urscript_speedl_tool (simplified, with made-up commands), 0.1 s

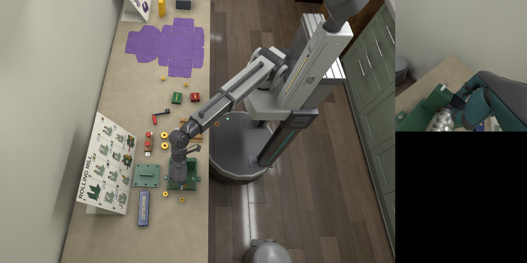R 4 1221 388, 3 100 -1, -2 -1 -100, 23, tips 15 24 122, 23 63 123, 6 63 123, -8 28 64, -17 31 56. Base. Camera 1370, 6 88 47, 100 -6 0

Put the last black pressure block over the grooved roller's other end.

speedl(in_tool([-0.001, 0.007, -0.009, 0.00, 0.00, 0.00]), a=5)
rq_move(189)
set_thumb([0.000, 0.000, 0.000])
set_index([0.000, 0.000, 0.000])
set_middle([0.000, 0.000, 0.000])
set_ring([0.010, 0.000, -0.007])
set_little([0.000, 0.000, 0.000])
set_base([0.000, 0.000, 0.00])
